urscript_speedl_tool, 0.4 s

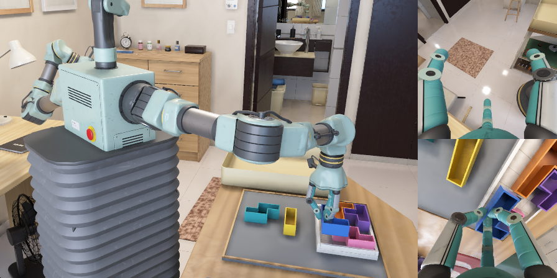R 320 563 962, 0 100 0, 98 0 -22, 0, tips 0 -9 147, 6 4 146, -6 4 146. L -445 383 1798, 79 56 26, 51 -35 -79, 142, tips 0 82 147, 71 -41 147, -71 -41 147. Base. Camera 655, 1 34 94, 100 -2 0

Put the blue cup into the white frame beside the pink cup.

speedl(in_tool([0.004, -0.001, 0.011, 0.04, -0.04, 0.00]), a=5) # right
rq_move(243) # right
set_thumb([0.000, 0.000, 0.000]) # right
set_index([0.000, 0.000, 0.000]) # right
set_middle([0.000, 0.000, 0.000]) # right
speedl(in_tool([0.000, 0.000, 0.000, 0.00, 0.00, 0.00]), a=5) # left
rq_move(0) # left
set_thumb([0.000, 0.000, 0.000]) # left
set_index([0.000, 0.000, 0.000]) # left
set_middle([0.000, 0.000, 0.000]) # left
set_base([0.000, 0.000, 0.000])
